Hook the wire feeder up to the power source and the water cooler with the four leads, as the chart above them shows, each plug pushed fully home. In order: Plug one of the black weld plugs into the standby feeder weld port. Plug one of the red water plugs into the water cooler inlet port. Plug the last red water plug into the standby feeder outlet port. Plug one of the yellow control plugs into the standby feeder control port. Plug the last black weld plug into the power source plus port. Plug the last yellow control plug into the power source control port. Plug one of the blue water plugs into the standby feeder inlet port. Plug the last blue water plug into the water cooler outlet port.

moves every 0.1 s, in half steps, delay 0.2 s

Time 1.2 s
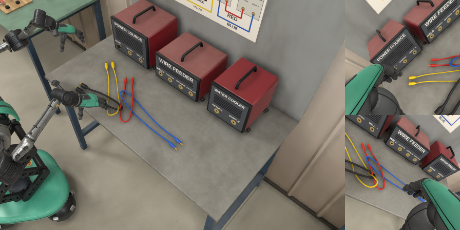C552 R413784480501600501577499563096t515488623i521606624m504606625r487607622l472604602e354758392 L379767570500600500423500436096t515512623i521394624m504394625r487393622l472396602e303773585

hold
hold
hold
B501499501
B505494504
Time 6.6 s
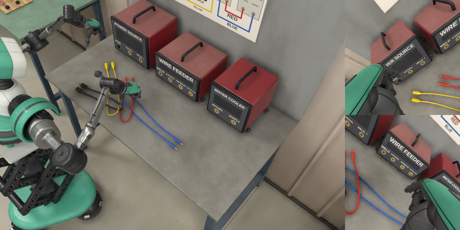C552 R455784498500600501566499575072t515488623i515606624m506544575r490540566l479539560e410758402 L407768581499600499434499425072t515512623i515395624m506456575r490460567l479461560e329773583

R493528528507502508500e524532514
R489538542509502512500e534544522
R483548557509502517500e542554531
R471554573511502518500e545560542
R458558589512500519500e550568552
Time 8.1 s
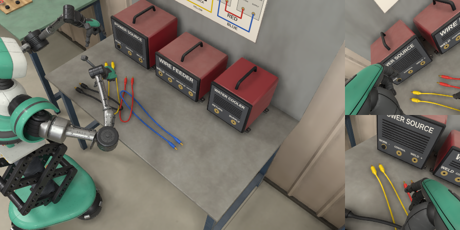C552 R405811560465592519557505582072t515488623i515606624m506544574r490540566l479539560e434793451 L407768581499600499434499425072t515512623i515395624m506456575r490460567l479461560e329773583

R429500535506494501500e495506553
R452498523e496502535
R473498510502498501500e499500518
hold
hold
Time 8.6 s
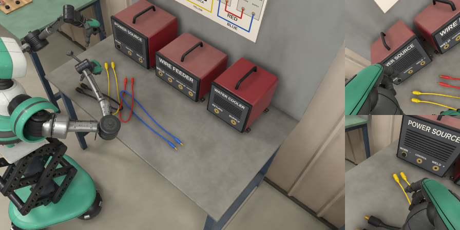C552 R391811566463591520554503584072t515488623i515606624m506544574r490540566l479539560e433795463 L407768581499600499434499425072t515512623i515395624m506456575r490460567l479461560e329773583

hold
R500500500
hold
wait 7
R500524500t500505501i500496501 L501516514496498491500t500495502i500511502e482514515
R498550499t500510502i500490502 L504536530491496483500t500490501i500516500e461526531
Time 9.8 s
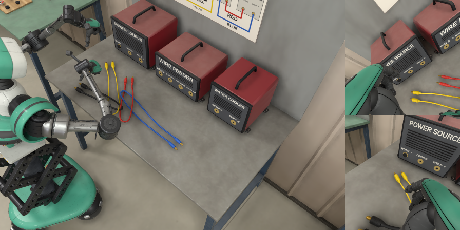C552 R391811566463591520554503584072t515488623i515606624m506544574r490540566l479539560e433795463 L407768581499600499434499425072t515512623i515395624m506456575r490460567l479461560e329773583

R497578501t500511501i500489501 L505558547487496474500t500489501i500515496e439540545
R497588501t500511499i500492500 L509568556486494469500t500489500i500512489e435558541
R500582500t500504500i500496500 L509574561483494465500t500490495i501512484e435576532
R501558498t500503500i500496499 L510572559483494465500t500489488i501511488e442586517
R499532497t500504500i500496500 L508574558483492465500t500488484i500503494e444594505
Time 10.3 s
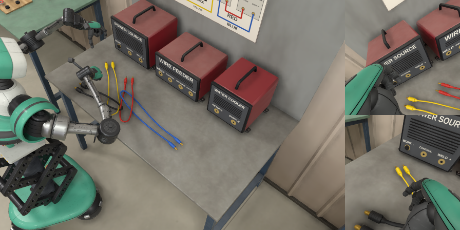C552 R391827567463591520554503584051t515502624i515593625m506544574r490540566l479539560e432801459 L409780590518598491437504422046t515498624i515417617m506456575r490460567l479461560e315785592

R500510500t500512500i500490501m500500498r500500499l500500498 L508574558483492465500t500490487i500502499
Rt500500499i500500499m500500499r499500500l500500499 L510576559483492465500t500497499i501504499
Rt499497499m500500501l500500501 L510576559484494463500t500494503i502511496m500500497r500500497l500499498
Rm500500501r500500501l500500501 L510576559484494463500t500498498i500500499m500501500r500500499l500499500
L510576559483492465500t500500495i499496501m500500501
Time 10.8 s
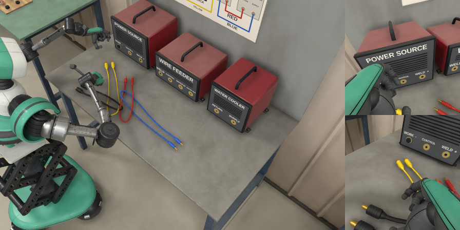C552 R391833567463591520554503584042t515508624i516586625m506544573r490540565l479539559e431803459 L413799605548585479444511418027t516484610i517427607m506456574r490460566l479461560e301807591

L511576557483492465500t500502496r500500501l500500501
L509574556485492466500t501499499i500499501
Rt501500500 L508562546488494472500t500499499
L506544534491496479500t500499500
L503524518495496488500
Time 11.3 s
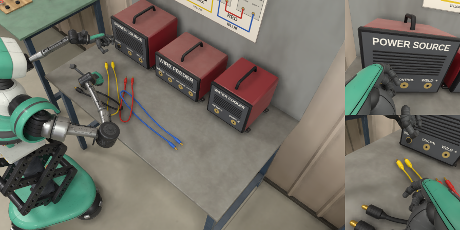C552 R391833567463591520554503584047t514504623i515589624m506544574r490540566l479539560e431803459 L416817619572564472453514413025t516481607i516426608m506456575r490460566l478461560e294820585

hold
hold
hold
hold
hold
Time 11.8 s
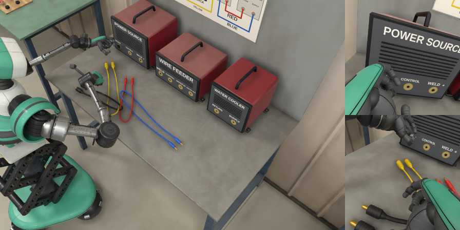C552 R391833567463591520554503584047t515504623i515589624m506544574r490540566l479539560e431803459 L417822623577558472456515411025t516481607i517426608m506456575r490460566l478461560e293822584

L501498498
hold
L501498498
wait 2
R496518519504498498500
R492536534507496495500
R493548533507498495500
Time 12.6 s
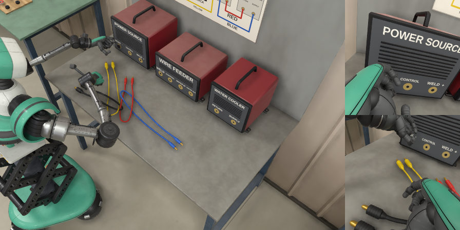C552 R391833567463591520554503584047t515504623i515589624m506544574r490540566l479539560e431804459 L418821622577558472456515411025t516481607i517426608m506456575r490460566l478461560e294822584

R496544519
R500536512503500499500
R506524510
R512512516
R513504521t498500500
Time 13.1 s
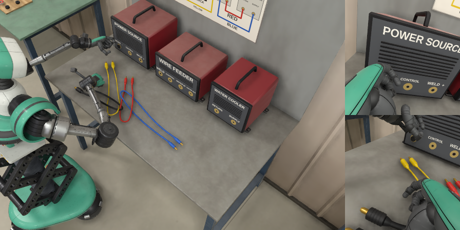C552 R390844573465591524552498585047t515504623i515589624m506544574r490540566l479539560e428809462 L418821622577558472456515411025t516481607i517426608m506456575r490460566l478461560e294822584

R514502524
R513502521
R510502515
Rt496502499
hold
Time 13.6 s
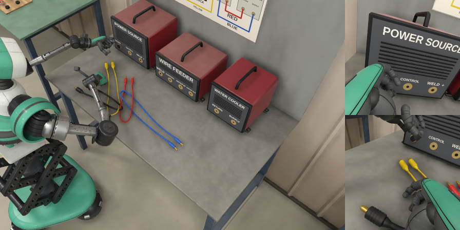C552 R393844578465591523552498585049t516503624i515589624m506544574r490540566l479539560e428809466 L417821622577558472456515411025t516481607i517426608m506456575r490460566l478461560e294822584

Rt496503499
hold
hold
R500502496t497502500
R499500495
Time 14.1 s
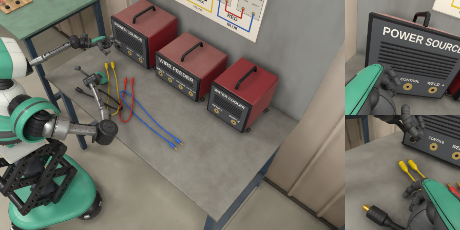C552 R393844579465591524552498585047t515504623i515589624m506544574r490540566l479539560e427809466 L417821622577558472456515411025t516481607i517426608m506456575r490460566l478461560e294822584

R497498494
R497496494
Rt499499500
R499498497t501499500
Rt502498501
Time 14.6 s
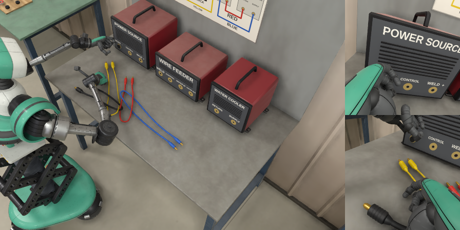C552 R393844577465591524553498585045t512506623i515589624m506544574r490540566l479539560e428809465 L418822622577558472456515411025t516481607i517426608m506456575r490460566l478461560e294822584

Rt502499500
R498500499t502501499i500497496
R493504496t501505492i499491487
R487510495t501511484i500489485
R481514493t501511486i501490489
R477512496t501511491i502490496
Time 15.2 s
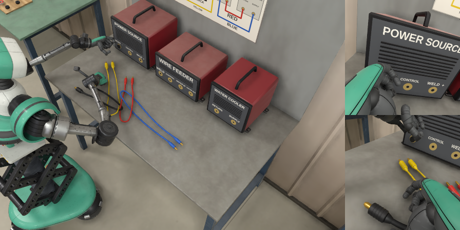C552 R392845577465591524552498585035t516511615i515579612m506544574r490540566l479539560e427809464 L418821622577558472456515411025t516481607i517426608m506456575r490460566l478461560e294822584

R479510497t500504500i500501500
R480508498t501509497i502491497m500500498r500500498l500500498e498502503
R488508497t500503499i500497499m501500500r500500499l501500500
R495506497i500497500m500500501r500500501
R499510497495500504500t500500501m500500501r500500501l500500501
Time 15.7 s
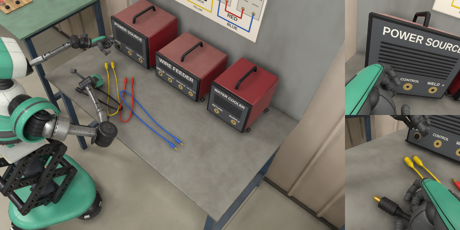C552 R387848576465591524552498585018t517524607i517570607m506544573r490540565l479539559e426811465 L417821622577558472456515411025t516481607i517426608m506456575r490460566l478461560e294821584

R499510497492500507500t501505499i501493498m500500499r500500499l500500499
R500508500t501500500i500501500m499500500r499500500l499500500
Rt500499500i500502500m500500501r500500501l500500501
Ri499505502m500500501l500500501
Rt499498501i499504502
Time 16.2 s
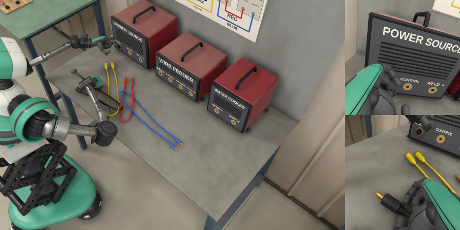C552 R387849576462590521552502585014t517526606i518566606m506544574r490540565l478539559e426811466 L417821622577558472456515411025t516481607i517426608m506456575r490460566l478461560e294821584

Rt500501501i500499502
Rt500504500i500497501
Rt500505500i500496501
Ri500496501
Rt500501500i500496501
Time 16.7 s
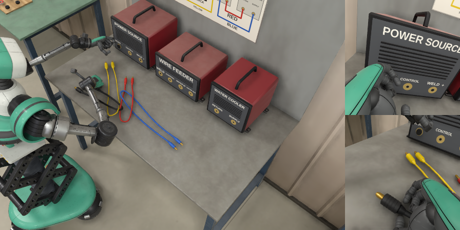C552 R387849576463590521552502585013t517527607i518566607m506544575r490540566l478539560e426811466 L417821622577558472456515411025t516481607i517426608m506456575r490460566l478461560e294821584

Rt500497500i501495501
R498506499497500501500t500497500
Ri500495500
Ri500495500
hold
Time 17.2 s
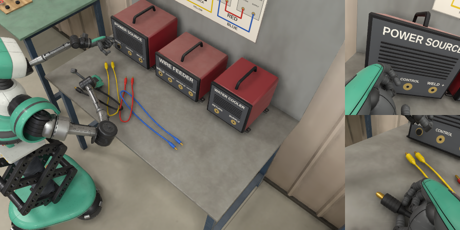C552 R387849576463591520552503585010t517526607i519559607m506543575r490540566l478539560e426811466 L417821622577558472456515411025t516481607i517426608m506456575r490460566l478461560e294821584

Ri501496501
Rt500501500i500500501
Rt500505499i500497499m500500498r500500499l501500499
Rt501509497i501494496m500500497r500500497l501500497
Rt501510496i502492495m500500497
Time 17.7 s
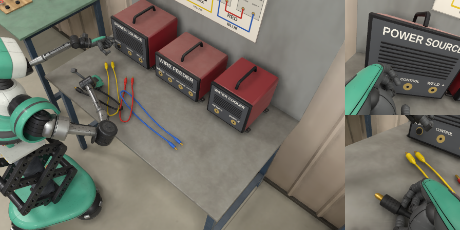C552 R387849576463591520552503585007t517528606i519555607m506544574r490540566l479539560e426811466 L417821622577558472456515411025t516481607i517426608m506456575r490460566l478461560e294821584

Rt501509496i502491496m500500497r500500497l501500497
Rm500500497r500500497l501500497
Rt500508496i500490495m500500497r500500497
Rt499508496i499489495m500500497r500500497l500500498
R498502499m500500497r500500497l500500498
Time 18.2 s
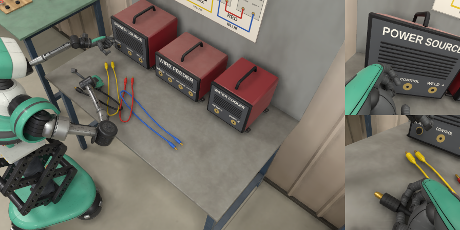C552 R387849575463591520553503585002t519532606i521556608m506544569r490540562l479539555e426811466 L418821622577558472456515411025t516481607i517426608m506456575r490460566l478461560e294821584

R500494500
R503484499500502500500i502488495m500500497r500501498l500501498
R510474503502510501500
R518470506504520505500t500506497i502489495m500501497r499501498
R525470508505528507500t500503498i501491496l500501499
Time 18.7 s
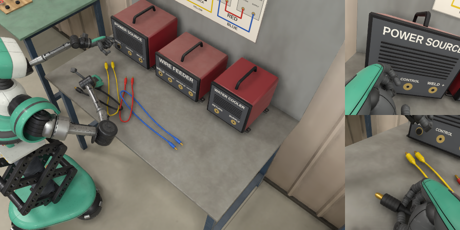C552 R388846576463590521555503584002t518533607i519556609m506544565r491541558l479540552e427810466 L418822622577558472456515411025t516481607i517426608m506456575r490460566l478461560e294822584

R532472509505534507500t500505497i500490495r499501499
R536474509507536508500t500506496i500489494l500501499
R539476509508538507500t500507496i502488494r500502499e500500504
R543480506506540506500t501508495i503488493
R547482507504540505500t501509495i503487492
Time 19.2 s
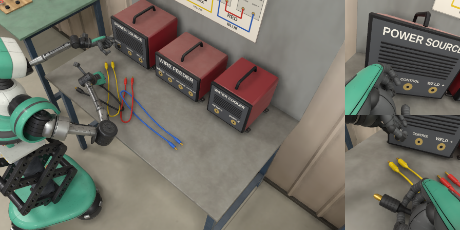C552 R396839579465586536576504565002t518533607i519556610m506545563r490542556l478541551e426811466 L417822622577558472456515411025t516481607i517426608m506456575r490460566l478461560e294822584

R552488502502538504500t501510495i501486492
R556490500502538501500
R561494498502540501500i503487492
R564496498502540501500
R564500498500540500500e498498511
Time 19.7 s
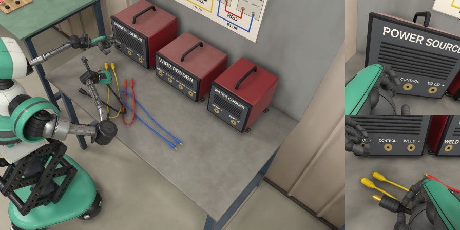C552 R408836580476584548592505538002t518533607i519555610m506545563r490543556l478541551e425812468 L417821622577558472456515411025t516481607i517426608m506456575r490460566l478461560e294822584

R565500496501540498500e498496515
R565500496501540498500e497496517
R566500494500540500500
R568500495498538499500
R567500493498538499500
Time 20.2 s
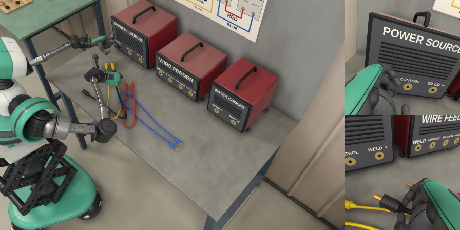C552 R426837579494584554600505504002t518533607i518555610m506545563r490543556l478541551e425811471 L417821622577558472456515411025t516481607i517426608m506456575r490460566l478461560e294821584

R568500486500540500500
R571500481501540498500
R574500476501540498500e501492510
R573500470498540499500e504490509
R575500463498540499500e504492505
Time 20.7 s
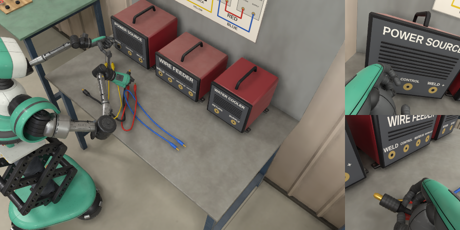C552 R444837576512584553595505470002t518533607i518555610m506545563r490543556l478541551e424811475 L417822622577558472456515411025t516481607i517426608m506456575r490460566l478461560e294822584

R576502456500538500500e503496499
R578500450501538498500e505494496
R577502447500540500500e504492498
R579502448498540499500e503492502
R573502457498538499500e501490510
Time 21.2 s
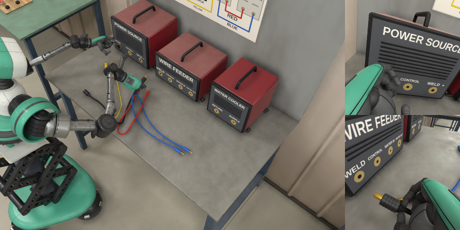C552 R464838566529584545579505439002t518533607i518555610m506545563r490543556l478541551e425809475 L418821622577558472456515411025t516481607i517426608m506456575r490460566l478461560e294822584

R544506491498524499500
R512508530501508498500
R486510559504494500500
R479514569506486501500
R487516562511484502500
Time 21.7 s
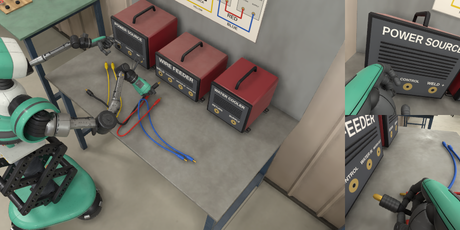C552 R477840563538584538565505424002t518533607i518555610m506545563r490543556l478541551e423808483 L418821622577558472456515411025t516481607i517426608m506456575r490460566l478461560e294822584

R500518548513488501500
R504512525
R501504510504498500500
R500498500
hold
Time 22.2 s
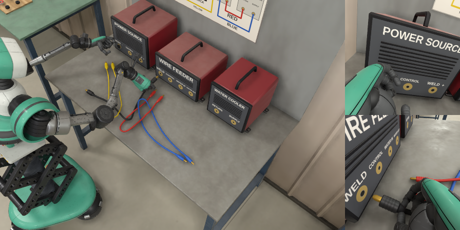C552 R475843575533581548571511431002t517533607i518555610m506545563r490543556l478541551e420808488 L418822622577558472456515411025t516481607i517426608m506456575r490460566l478461560e294822584

R500498500
R506498506
R512498511
R514496515
R513496514
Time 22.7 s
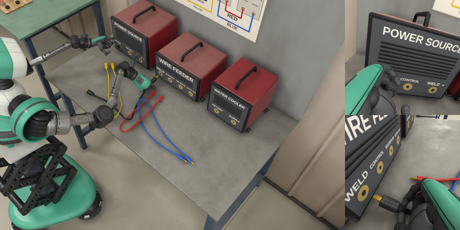C552 R476843577533581548571512431002t517533607i518555610m506545563r490543556l478541551e420807489 L418821622577558472456515411025t516481607i517426608m506456575r490460566l478461560e294822584

R511494513
R508494509
R506492506499498502500t501507496i502489494
R505490503t501504497i502491495
R504486500498500503500
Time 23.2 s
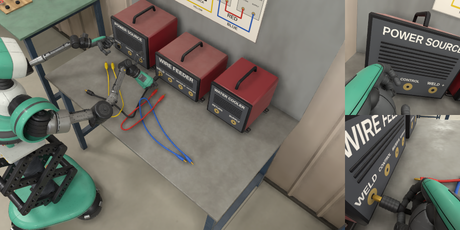C552 R478842579533581548571512431002t517533607i518555610m506545563r490543556l478541551e418805493 L418821622577558472456515411025t516481607i517426608m506456575r490460566l478461560e294822584

R500484500495498504500i502491495
R503480499495498504500t501505497i502490494
R504480500495498504500t501506496i502489493
R503480502495498504500t501507496i502488493
R501480503495498504500t501508495i501487492
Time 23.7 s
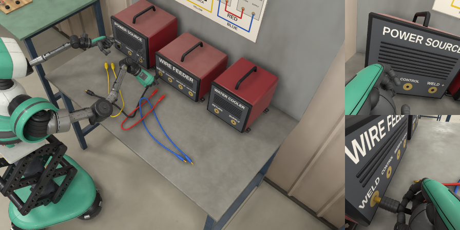C552 R479839579529584545572512432002t517533607i520556610m506545563r490543556l478541551e419803494 L418821622577558472456515411025t516481607i517426608m506456575r490460566l478461560e294822584

R500484504t500510495
Rt500510494i498486491
hold
hold
R504496505t501511494i503485491
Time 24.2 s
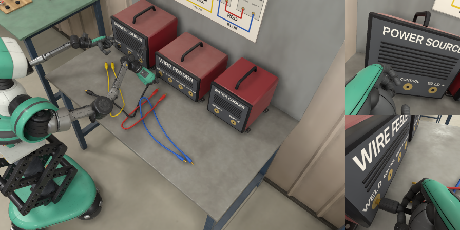C552 R479837579526586543572512432002t517533607i518556610m506545563r490543556l478541551e418801496 L417821622577558472456515411025t516481607i517426608m506456575r490460566l478461560e294822584

R507496508t502512493i504484490
R509494512
R509496512
R511494513
R513494514i504484489
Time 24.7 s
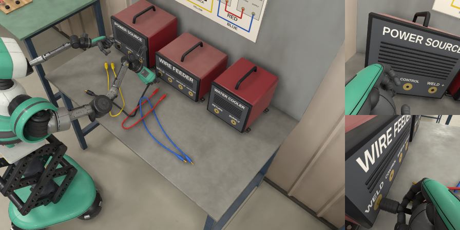C552 R480837580526586543572512432002t516533607i518556610m506545563r490543556l478541551e417799498 L417821622577558472456515411025t516481607i517426608m506456575r490460566l478461560e294822584

R515494518
R514494520
R512494516
hold
R508492509
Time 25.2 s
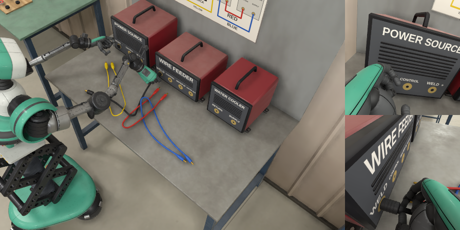C552 R481837582526586543572512432002t515533607i518556610m506545563r490543556l478541551e416797501 L417821622577558472456515411025t516481607i517426608m506456575r490460566l478461560e294822584

R503494506
R501494503
R497494501
R497494501e507494492
hold
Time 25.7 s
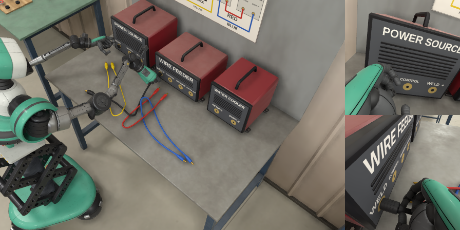C552 R481837581527586544572512432002t516533607i518556610m506545563r490543556l478541551e417799499 L418821622577558472456515411025t516481607i517426608m506456575r490460566l478461560e294822584

hold
hold
Rt503510495i503486491m500500501r500500501l500500501 L516496484
Rt502504498i501496495m500499505r500499502l500500503 L533494466
Rt501495499i499508497m500498508r500499505l501498507 L551492449e540502486
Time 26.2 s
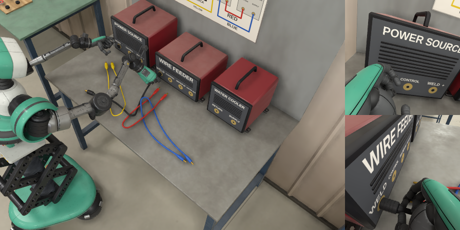C552 R481837581527586543572512432002t516533607i518556610m506545563r490543556l478541550e417798499 L418822622577558472456515411025t516481607i517426608m506456575r490460566l478461560e295822584

R500492500t501493500i499512497m500499506r500498505l500498505 L561492438
R498478496t501492501i499511498m500500504r500499504l500499504 L569490429
R496466491t500496500i499506500m500501505l500500502 L572492428
R496458475497498501500i500501500r500500502 L571490430e554486483
R497462457497496501500r500500502l500500502 L566490434e549480487
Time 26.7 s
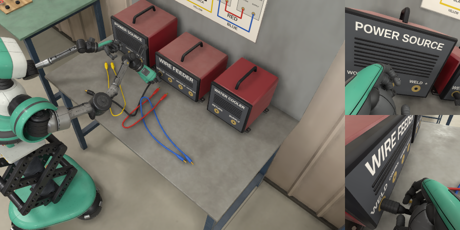C552 R481834581527586544573512432015t517526607i517568607m506543571r490541562l478539557e418797498 L432820608576558472456515411025t516481607i517426608m506456575r490460566l478461560e308822578

R503484430494494499500r500500502 L552492447e541486485
R509508413491492499500r500500502 L537496459
R513522401490492501500 L521496480
R512522400490492501500r500499501
R510522404491492499500r500499501
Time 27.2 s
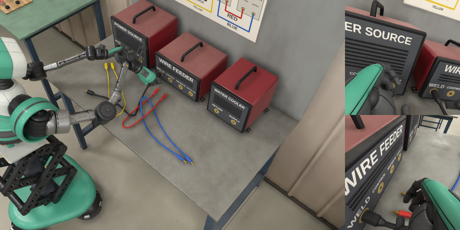C552 R482830563525588541576508436016t517526606i517568607m506544575r490541565l478539559e427802480 L447818594577558472456515411025t516481607i517426608m506456575r490460566l478461560e318819574

R510520411491492499500
R509516429493494500500
R505510447495496501500e509494449
R503506471
R502502489497500501500
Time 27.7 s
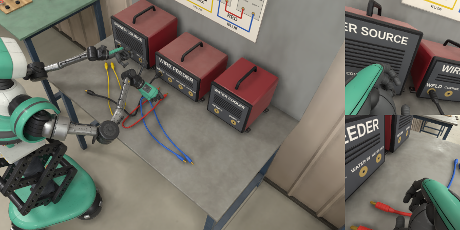C552 R484835544524590537580504440016t517526606i517568607m506544575r490540566l478539559e430805459 L447818594577558472456515411025t516481607i517426608m506456575r490460566l478461560e318819574

hold
hold
hold
hold
R507510511t500501500i500499500
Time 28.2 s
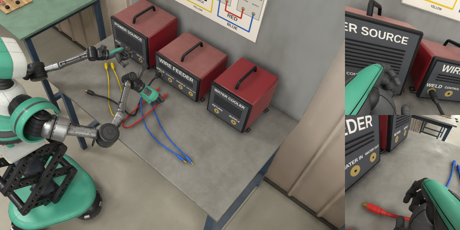C552 R484835542523591535580503440016t517526606i517568607m506544575r490540566l478539559e431804458 L446818594577558472456515411025t516481607i517426608m506456575r490460566l478461560e318819574

R515524525t501505499i501496499m500500498r500500499l501500499
R522538538t500501500i500499500m500500499r500500501l501500500
R524542539t501505499i501496499m500500498r500500499l501500499
R518542529t500499501i500500501m500500501r500500501l500500501
R511538518t500501500i500498500m500500501r500500499
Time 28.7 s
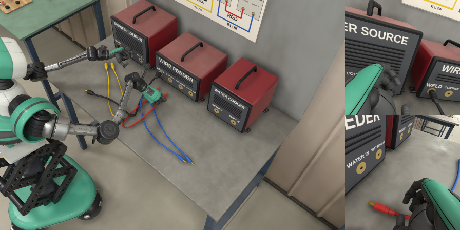C552 R488842548523591535580503440011t517529606i518566607m506544573r490540566l479539559e429806466 L446818594577558472456515411025t516481607i517426608m506456575r490460566l478461560e318819574

R503532506t500498501i499501501r500500501
R500524500t500499500
R501514498
R500506500i500501500
hold
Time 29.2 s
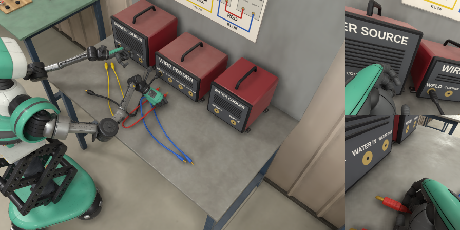C552 R490849550523591535580503440011t517528606i518565607m506544574r490540566l479539560e427808469 L446818594577558472456515411025t516481607i517426608m506456575r490460566l478461560e318819574

hold
Rt500503500i500498501
Rt500505500i500496501
hold
Rt500503500i500495500
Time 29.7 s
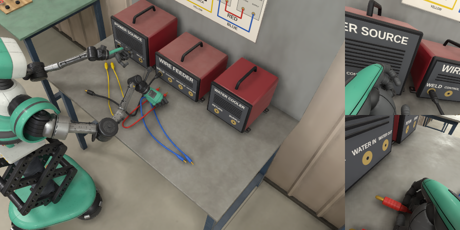C552 R490849550523591535580503440008t517530606i518564608m506544574r490540566l479539560e427808469 L446818594577558472456515411025t516481607i517426608m506456575r490460566l478461560e318819574

Ri500495500
Rt500502500
Rt500502500i500501500
Rt500503500
Rt500500499i500498499r500500499
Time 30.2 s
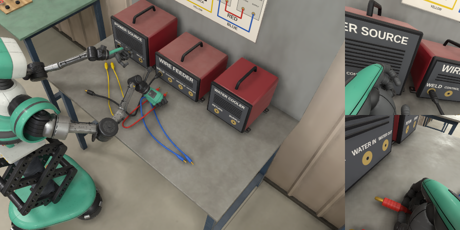C552 R490849550523591535580503440002t518534606i518559607m506544574r490540566l479539560e427808469 L446818594577558472456515411025t516481607i517426608m506456575r490460566l478461560e318819574

Rt500503498i501494498m500500498r500500497l500500498
Rt501506496i502491496m500500497
Rt501508496i502491496m500500497r500500497l501500497
Ri501492497m500500497r500500497
Rm500500497r500500497l501501498
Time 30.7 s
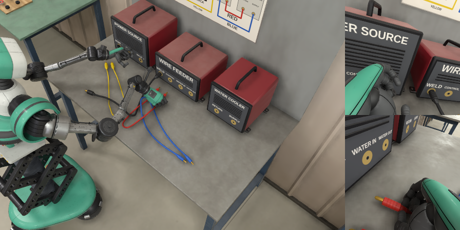C552 R490849550523591535580503440000t518535605i519557606m507544571r490540563l479539557e427808469 L446818594577558472456515411025t516481607i517426608m506456575r490460566l478461560e318819574

Ri501492497m500500497r500500497l501500498
Rt501508496m500500497r500500497l500500498
hold
Rt500509496m500500497r500501497l500500498
R498502499
R498492499i501492496m500500497l500501498
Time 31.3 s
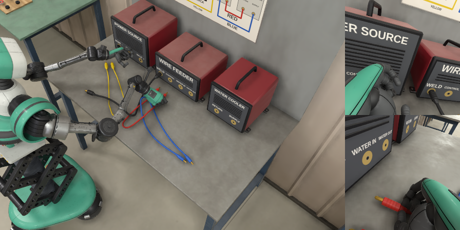C552 R490849550523591535580503440000t518535606i519556607m507544566r490540559l479540554e427808469 L446818594577558472456515411025t516481607i517426608m506456575r490460566l478461560e318819574

R498480496
R498460483503502499500t501508497i502493497m500501498r499501499
R496444463505506496500t501505498i501495498l500501499e515482458
R495432441507510495500t501504498i501496498m500501500r499502499
R494424427507512495500i500495498
